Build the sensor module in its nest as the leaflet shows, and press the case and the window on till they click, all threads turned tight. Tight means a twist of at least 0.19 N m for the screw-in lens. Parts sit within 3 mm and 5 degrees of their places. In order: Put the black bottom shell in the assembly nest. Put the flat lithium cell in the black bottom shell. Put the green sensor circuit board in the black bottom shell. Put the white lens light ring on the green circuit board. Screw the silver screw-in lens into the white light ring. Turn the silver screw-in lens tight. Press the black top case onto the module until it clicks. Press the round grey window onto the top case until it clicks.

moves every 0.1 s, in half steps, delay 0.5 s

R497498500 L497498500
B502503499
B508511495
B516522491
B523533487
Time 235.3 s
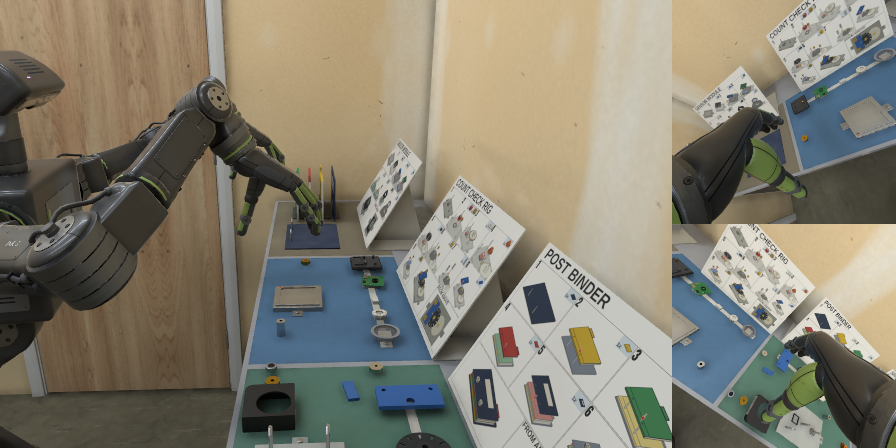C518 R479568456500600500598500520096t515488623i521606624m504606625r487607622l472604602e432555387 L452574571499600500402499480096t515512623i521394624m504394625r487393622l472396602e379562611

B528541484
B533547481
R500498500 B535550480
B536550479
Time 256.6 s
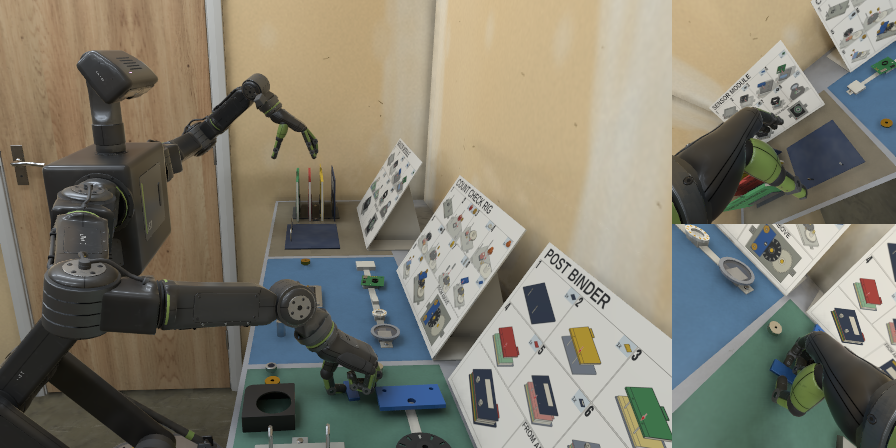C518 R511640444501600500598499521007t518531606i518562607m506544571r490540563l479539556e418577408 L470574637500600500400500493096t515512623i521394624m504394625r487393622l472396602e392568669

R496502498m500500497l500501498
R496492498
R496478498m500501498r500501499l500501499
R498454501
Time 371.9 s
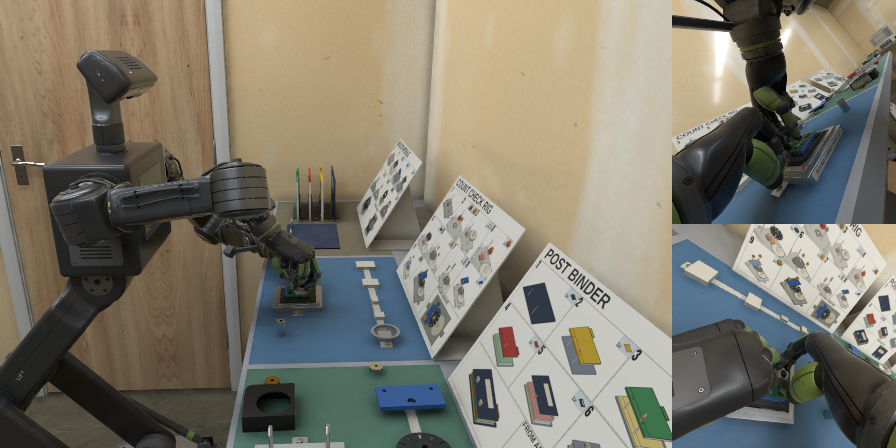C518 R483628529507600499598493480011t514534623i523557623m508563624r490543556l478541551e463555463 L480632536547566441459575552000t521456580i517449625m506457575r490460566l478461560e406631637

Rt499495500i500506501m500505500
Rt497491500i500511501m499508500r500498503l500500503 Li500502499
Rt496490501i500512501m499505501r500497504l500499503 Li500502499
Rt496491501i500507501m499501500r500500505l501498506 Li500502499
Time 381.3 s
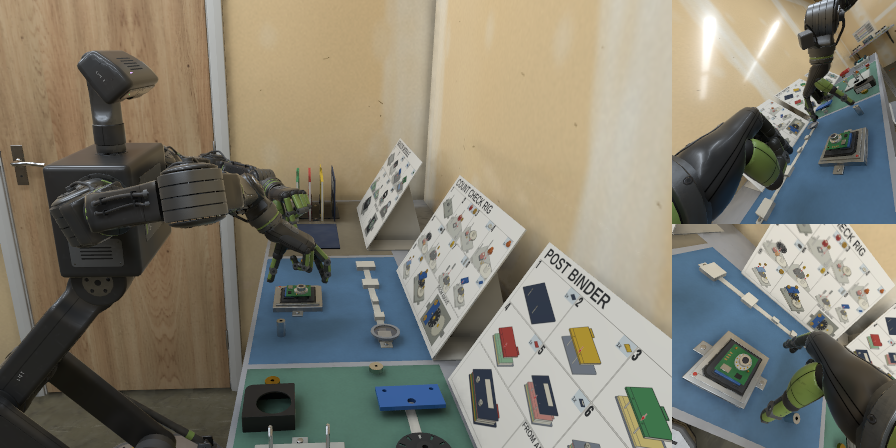C518 R482616512501600500600499509096t515488623i524605625m507606625r490540566l478539559e449550435 L477605567537576447456565563000t521456580i518455624m506457575r490460566l478461560e401589665

R492486396 L504486517
R490486397
R492486399
R493486397
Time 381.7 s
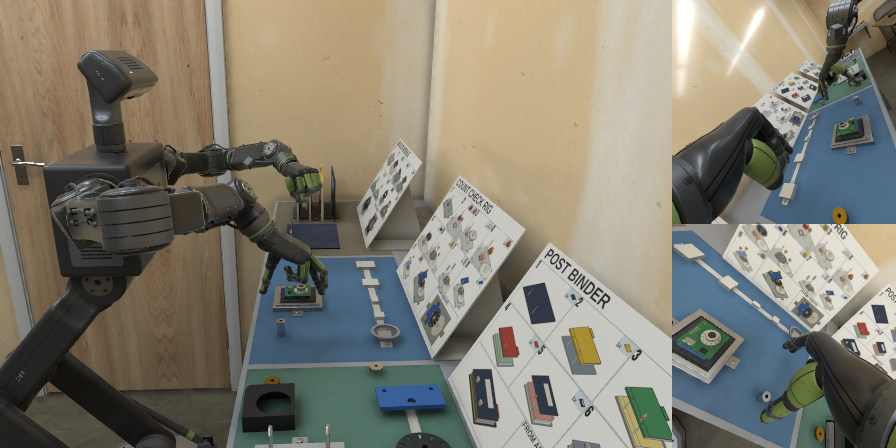C518 R481614493501600500600499509096t515488623i524604625m507606625r490540566l478539559e432555417 L482595583528584454457554573000t521456580i518455624m506457575r490460566l478461560e402585665

R493488397
R492490399
R492492406e445542500
R493496416500500503500
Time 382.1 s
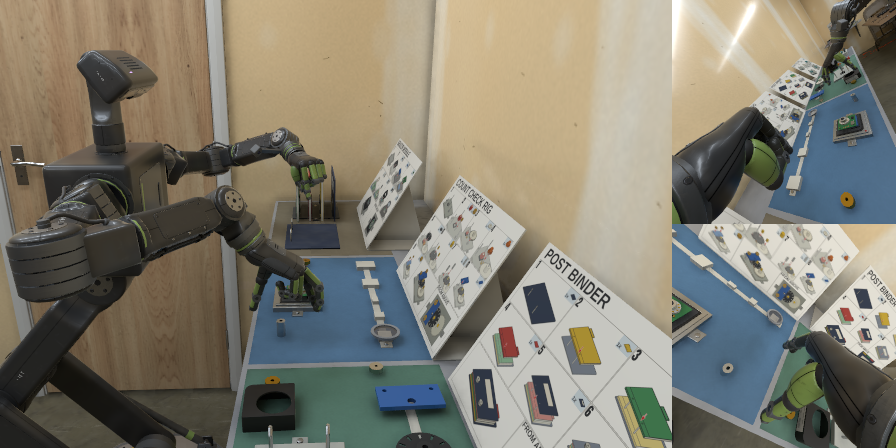C518 R479612470501600500600499509096t515488623i524604625m507606625r490540566l478539559e409565405 L484592588524587456458550576000t521456580i518455624m506457575r490460566l478461560e404585665

R494508426
R495524436
R496542459499500498500
R497558481
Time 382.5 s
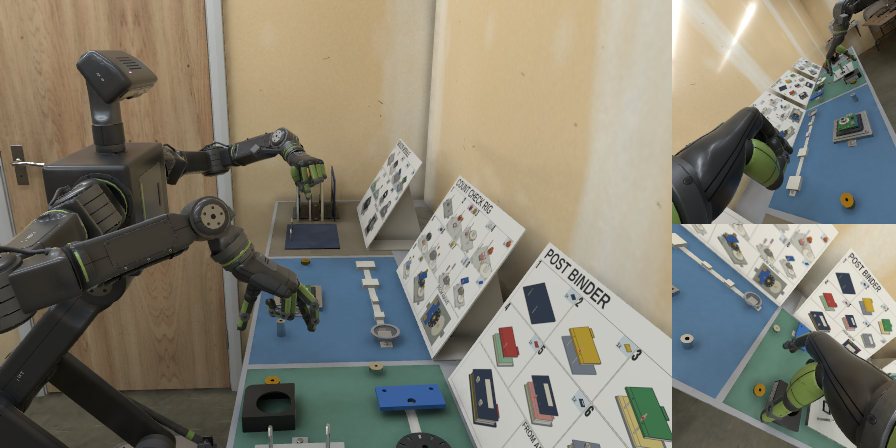C518 R478609447501600500600499509096t515488623i524604625m507606625r490540566l478539559e392574401 L484592588524587456458550576000t521456580i518455624m506457575r490460566l478461560e404585665

R498560494
R499548498
R498526501
R498508501
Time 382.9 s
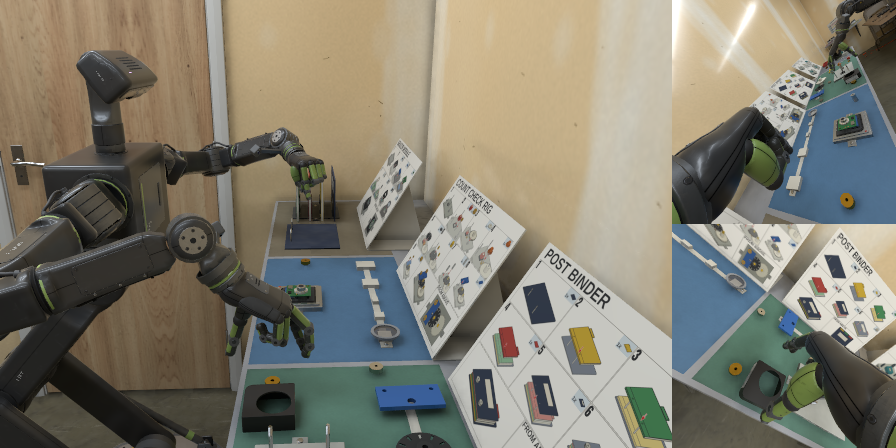C518 R477611431500600501600500509096t515488623i524604625m507606625r490540566l478539559e384580402 L484592588524587456458550576000t521456580i518455624m506457575r490460566l478461560e404585665

hold
hold
hold
hold
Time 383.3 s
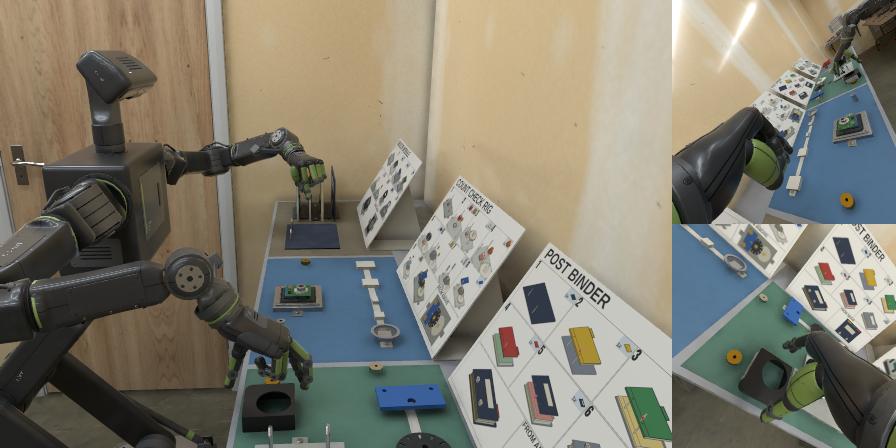C518 R476623428500600500600500509096t515488623i524604625m507606625r490540566l478539559e380582402 L484592588524587456458550576000t521456580i518455624m506457575r490460566l478461560e404585665

R500496503 L500500503
hold
L500500503
hold
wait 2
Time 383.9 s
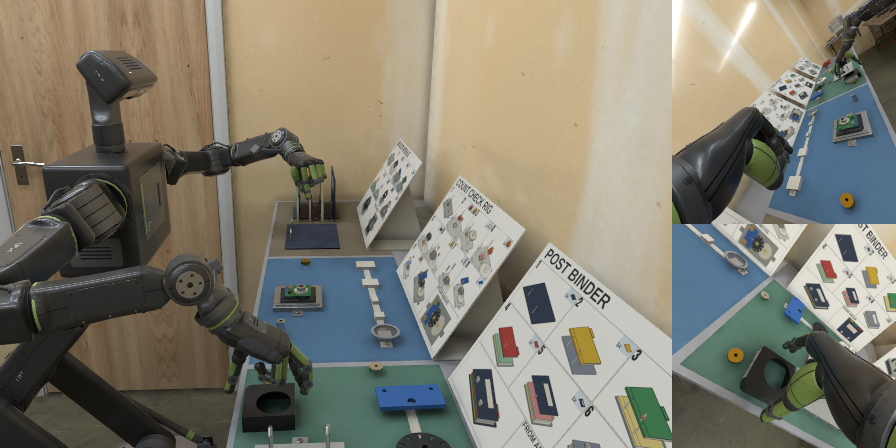C518 R476625428500600500600500509096t515488623i524604625m507606625r490540566l478539559e380582402 L484592588524587456458550576000t521456580i518455624m506457575r490460566l478461560e404585665

hold
hold
L500498500
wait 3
R501516504e500506500
R502534506
R502538506
R500534503e504488499
R500518500e502490499
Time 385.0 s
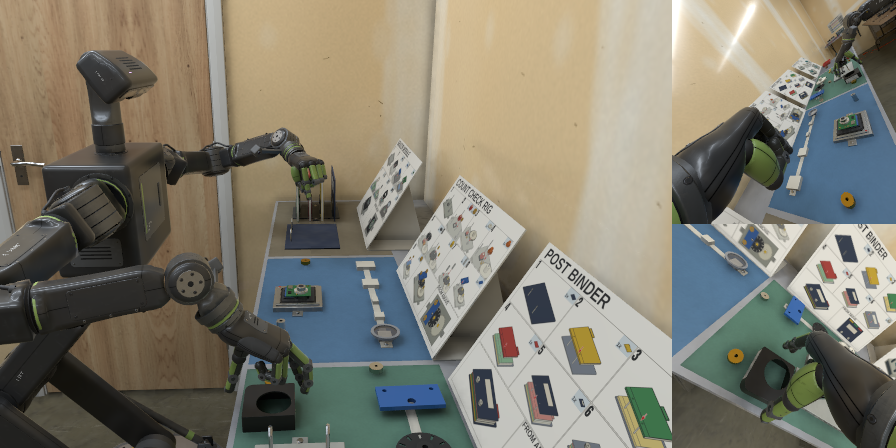C518 R476624428500600500600500509096t515488623i524604625m507606625r490540566l478539559e380582402 L484592588524587456458550576000t521456580i518455624m506457575r490460566l478461560e404585665

Re503496500
hold
hold
Rt500509501i500496500m500494500
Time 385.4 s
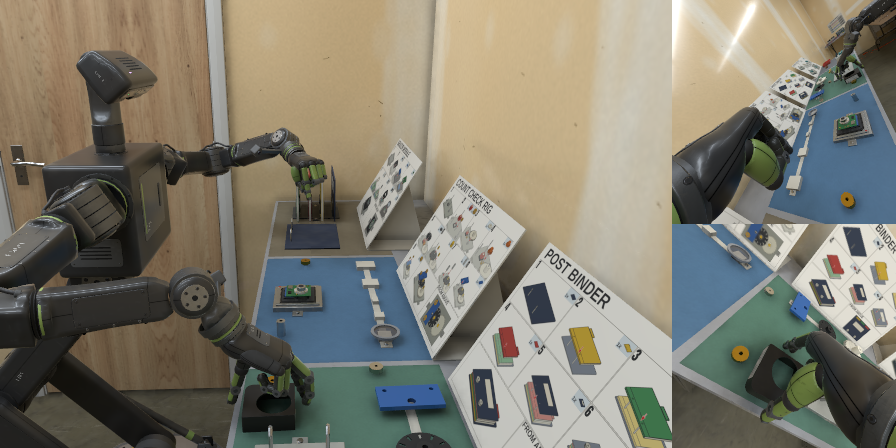C518 R477631429500600500600500509096t515488623i524604625m507606625r490540566l478539559e381582402 L484592588524587456458550576000t521456580i518455624m506457575r490460566l478461560e404585665

Ri500496500
Rt500508501m500494501
Rt499506500m500494500
Rt500501500i500507498m500495500
Rm500495500
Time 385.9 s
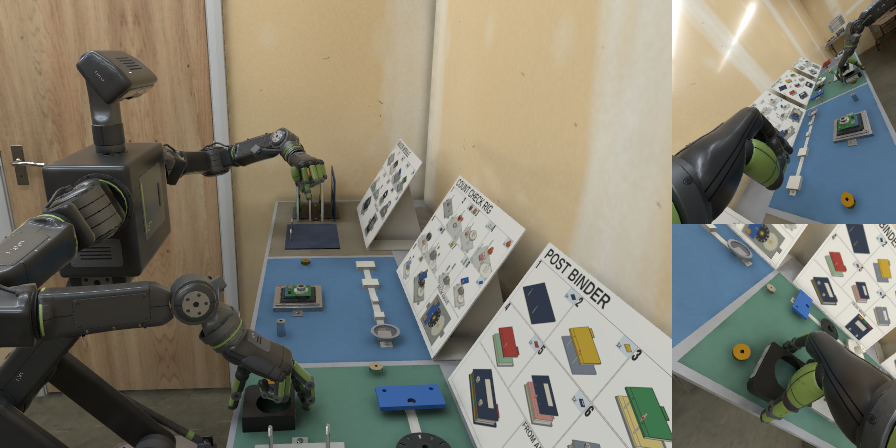C518 R477633429500600500600500509096t515488623i524604625m507606625r490540566l478539559e381580402 L484592588524587456458550576000t521456580i518455624m506457575r490460566l478461560e404585665

Rm500495500
R498498501m500495500
Rm500495500
Rt500507501i500499500m500498500
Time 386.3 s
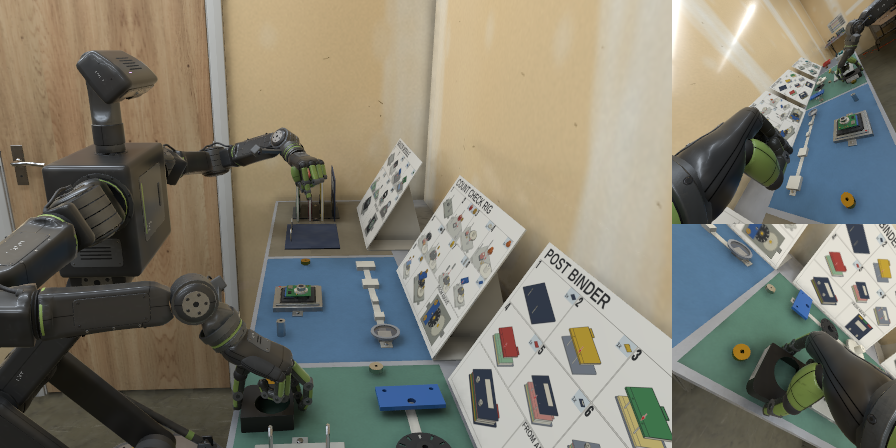C518 R477633429500600500600500509086t515496624i524597627m507598625r490540566l478539559e381580402 L484592588524587456458550576000t521456580i518455624m506457575r490460566l478461560e404585665

Rt500516502i500495502m500495500r500501498l501500498
Rt500524501i500492502m500491499r500500497
Rt500523500i500493501m500488499r500500497l501501497
Rm499485499r500500497
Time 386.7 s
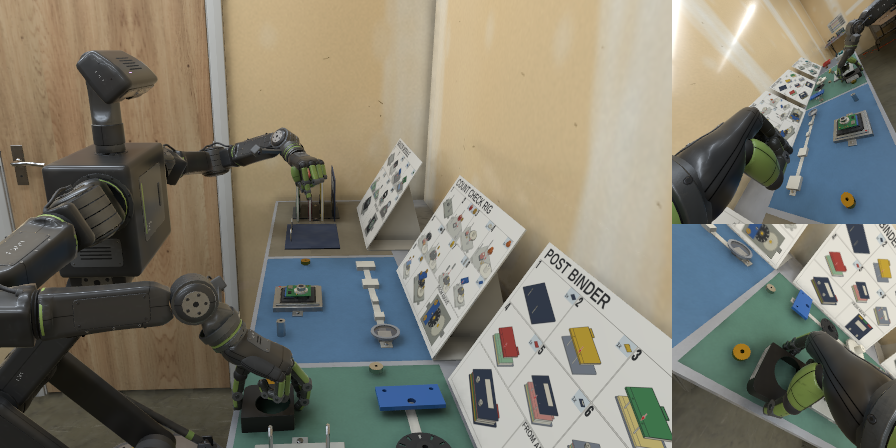C518 R477633429500600500600500509086t515496624i524602625m507592625r490540566l478539559e381580402 L484592588524587456458550576000t521456580i518455624m506457575r490460566l478461560e404585665

Rr500500497l501500498
Rr500500497l500500498
Ri500497501r500500497l500500498
hold
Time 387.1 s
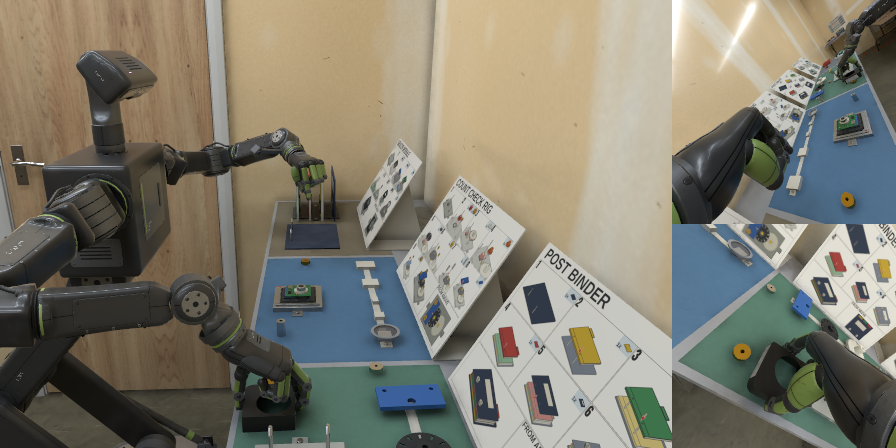C518 R477633429500600500600500509079t516501625i523598627m507593625r490540564l479539558e381580402 L484592588524587456458550576000t521456580i518455624m506457575r490460566l478461560e404585665

Rr500501497l500501498
R498496501
R498486501
R500472500t499520500i500495501m500485499r499501499l500501499
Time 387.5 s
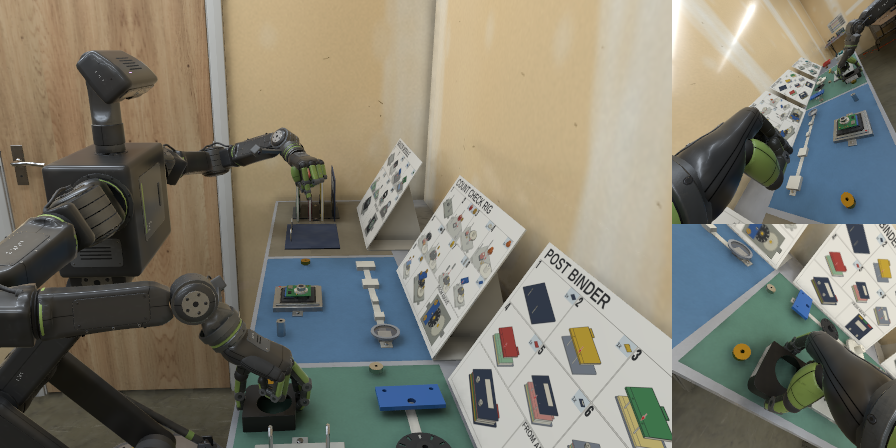C518 R477633429500600500600500509078t516502625i523595627m506593625r490540560l479540555e381580402 L484592588524587456458550576000t521456580i518455624m506457575r490460566l478461560e404585665

R500448500
R500428500
R498418501r500501499l500500499
R500418506
R501428520
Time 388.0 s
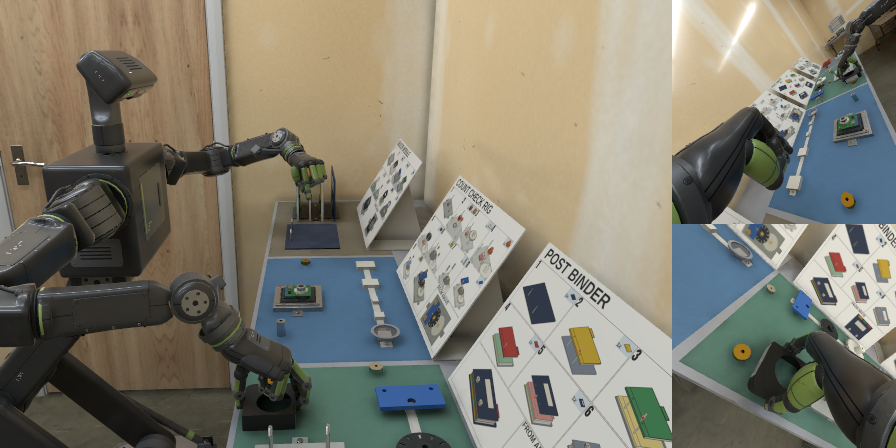C518 R477632429500600500600500509078t516502625i523597627m506593625r490541557l479541552e381580402 L484592588524587456458550576000t521456580i518455624m506457575r490460566l478461560e404585665

R501442541
R502468572
R505490597
R505504610
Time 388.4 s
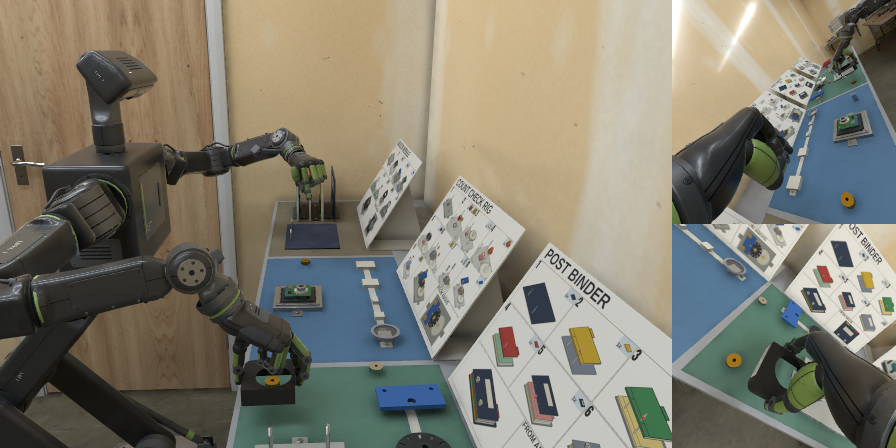C518 R477618429501600500600499509078t515502625i523596627m506593625r490542556l478542551e381580402 L484592588524587456458550576000t521456580i518455624m506457575r490460566l478461560e404585665

R504508611
R502512609
R502512609500502500500e589452520
R502510609e598446531
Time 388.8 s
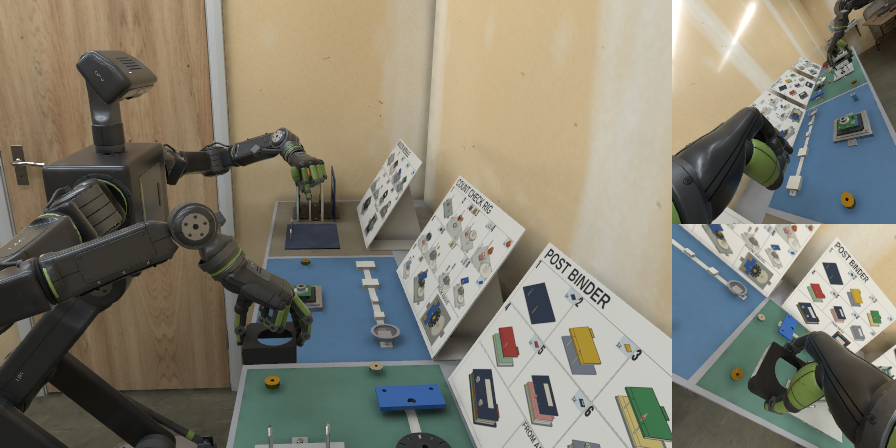C518 R477607438501600500600499509078t515502625i523596627m506593625r490542556l478542551e387576401 L484592588524587456458550576000t521456580i518455624m506457575r490460566l478461560e404585665

R502508606e602448544
R501512608e604456553
R502512606e607460571
R504510608e604466580
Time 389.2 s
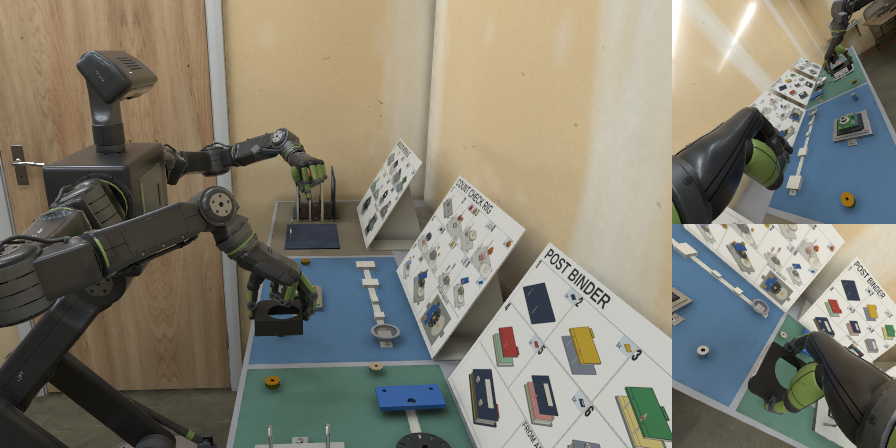C518 R478609461500600500600500509078t515502625i523596627m506593625r490542556l478542551e402569403 L484592588524587456458550576000t521456580i518455624m506457575r490460566l478461560e404585665

R502512606e597472590
R501510608502502499500e591478601
R501510608e581484605
R502510606e569490607
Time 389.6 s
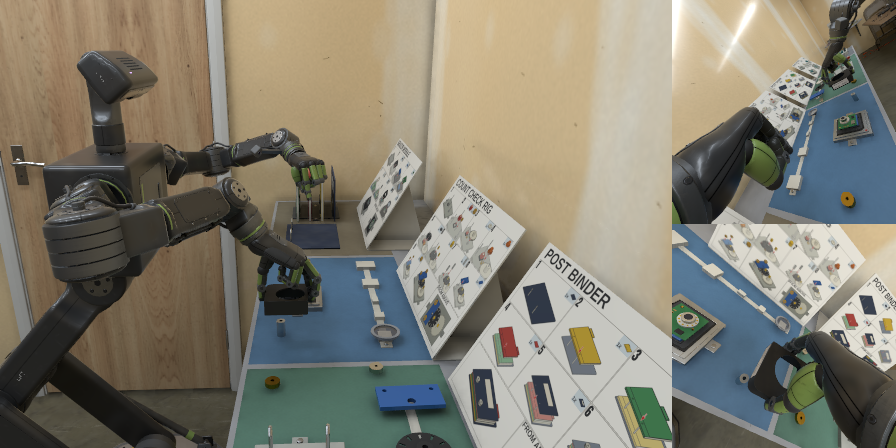C518 R479611485500600499600500508078t515502625i523596627m506593625r490542556l478542551e425558412 L484592588524587456458550576000t521456580i518455624m506457575r490460566l478461560e404585665

R502512597
R501518568
R499526535t498520500i499496501m501485499r500501500
R498518510
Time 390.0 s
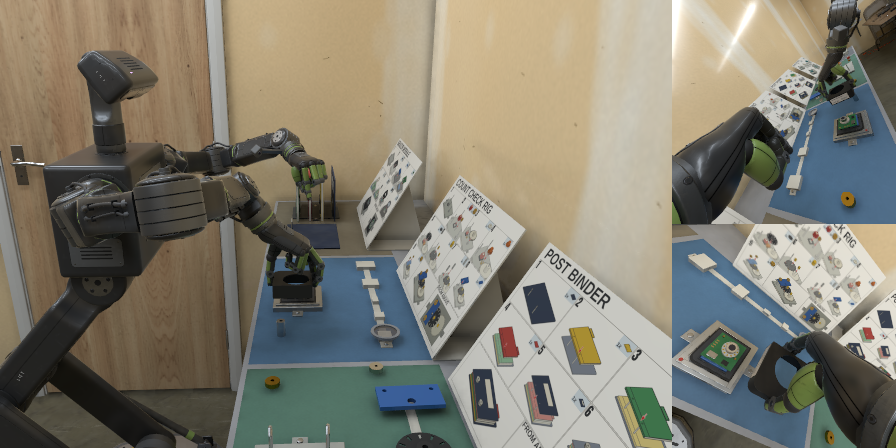C518 R480614509500600500600500507078t515502625i523596627m506593625r490542556l478542551e446551432 L484592588524587456458550576000t521456580i518455624m506457575r490460566l478461560e404585665

R497506500
hold
hold
Rt501520500i499494501
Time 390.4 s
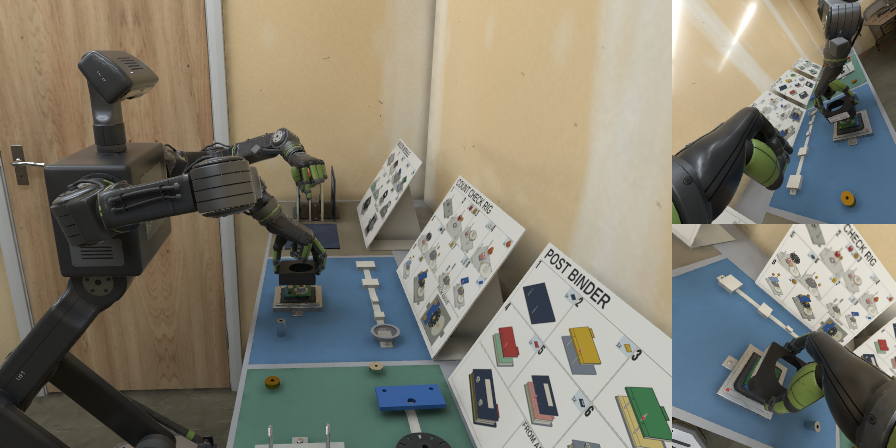C518 R481618529500600500600500507078t515502625i523596627m506593625r490542556l478542551e458551452 L484592588524587456458550576000t521456580i518455624m506457575r490460566l478461560e404585665

hold
hold
R498498494
hold
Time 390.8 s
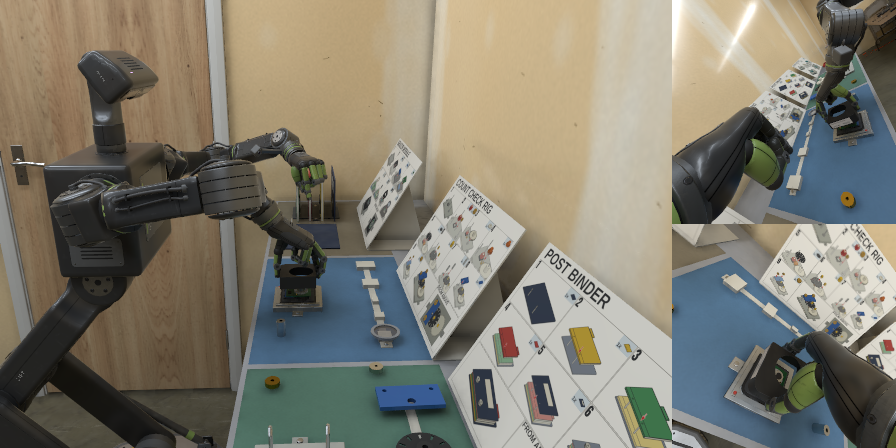C518 R481621531500600500600500507079t513502625i523597627m507593625r490543556l478542551e460552455 L484592588524587456458550576000t521456580i518455624m506457575r490460566l478461560e404585665

hold
Rt502520500i500497501
hold
R499504498
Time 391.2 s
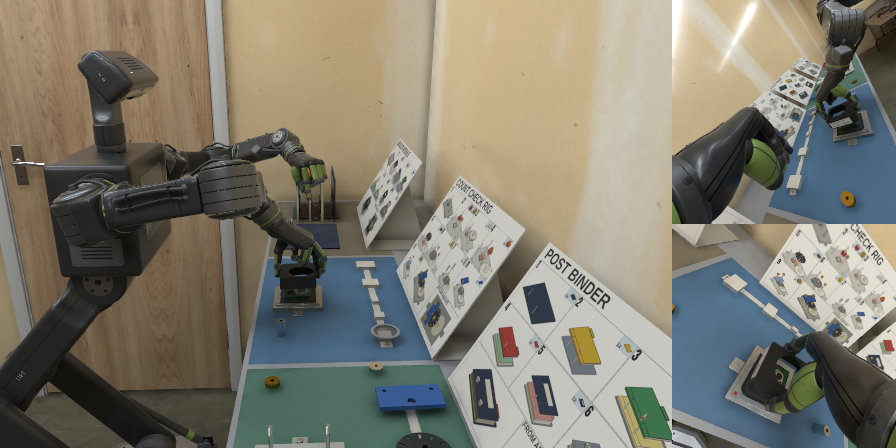C518 R481621531500600500600500507078t514502625i523596627m507593625r490543556l478542551e460552455 L484592588524587456458550576000t521456580i518455624m506457575r490460566l478461560e404585665

R499518498500502500500
R497528500500504500500
R499530498
R499524498
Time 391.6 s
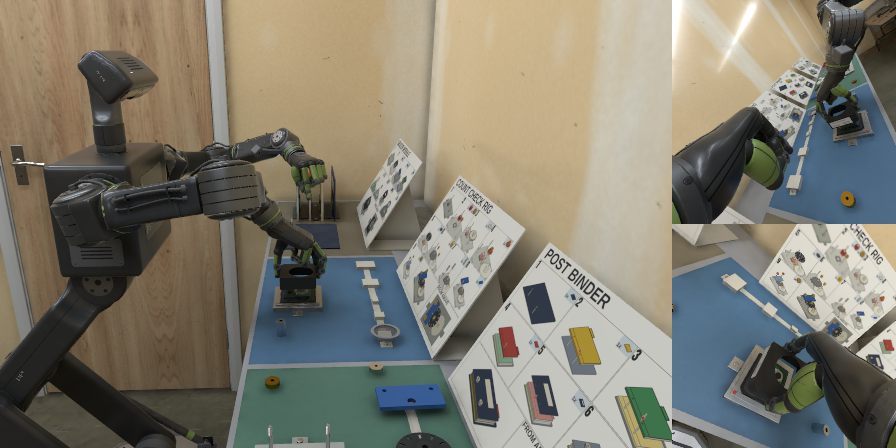C518 R481621531500600500600500507078t514502625i523596627m507593625r490543556l478542551e459552454 L484592588524587456458550576000t521456580i518455624m506457575r490460566l478461560e404585665

hold
hold
hold
R497502497500498500500t501531498i499489502m500481498
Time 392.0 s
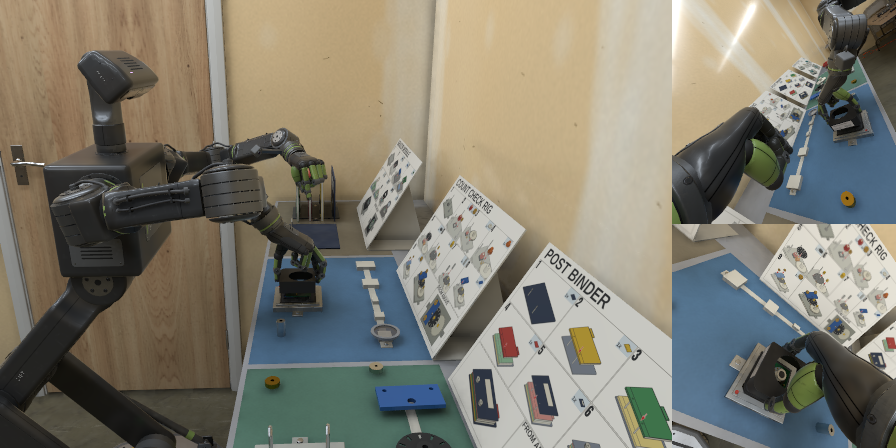C518 R481624531500600500600500506079t515501625i523597627m507593625r490543556l478542551e460555455 L484592588524587456458550576000t521456580i518455624m506457575r490460566l478461560e404585665

R499506496t501535497i499487502m500479497
R499512496m500478497
R500518497t501536496
R497524497
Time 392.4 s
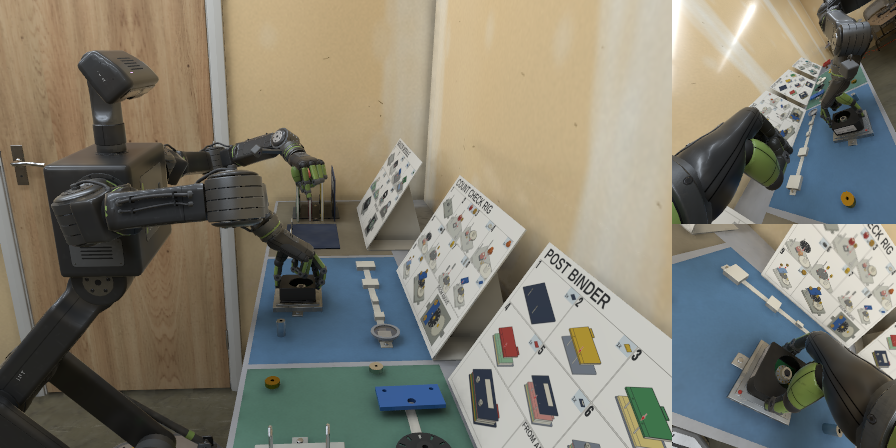C518 R481628531500600500600500505079t515501625i523597627m507593625r490543556l478542551e461557456 L484592588524587456458550576000t521456580i518455624m506457575r490460566l478461560e404585665

R497530497m499479497
R497530497t502538496i500489501m499481497
hold
hold
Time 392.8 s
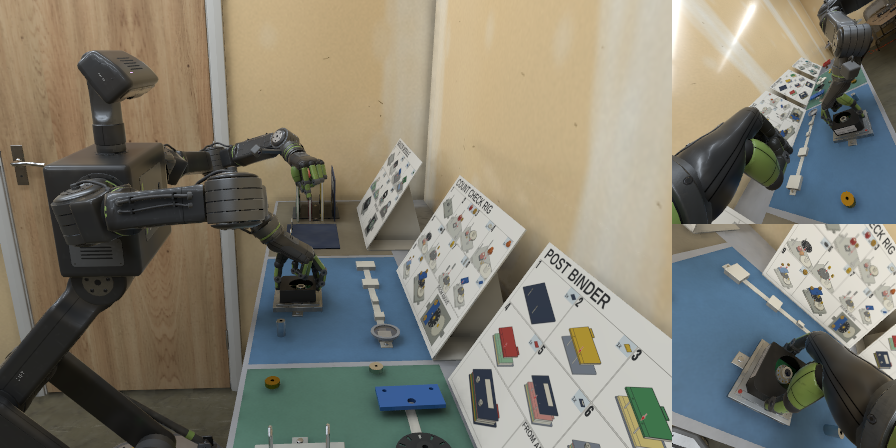C518 R481629531500600500600499506077t515501625i523595627m507592625r490543556l478542551e461557455 L484592588524587456458550576000t521456580i518455624m506457575r490460566l478461560e404585665

hold
R498512494
R498500494
R499496496
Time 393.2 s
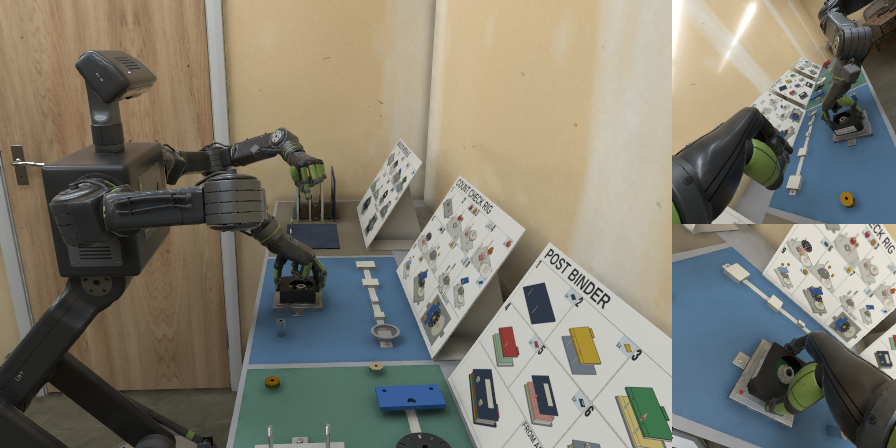C518 R481630531501600501600499506077t514501624i523594627m506592624r490543556l478542551e461558456 L484592588524586456458550576000t521456580i518455624m506457575r490460566l478461560e404585665

R497494497
R497494497
hold
hold
hold
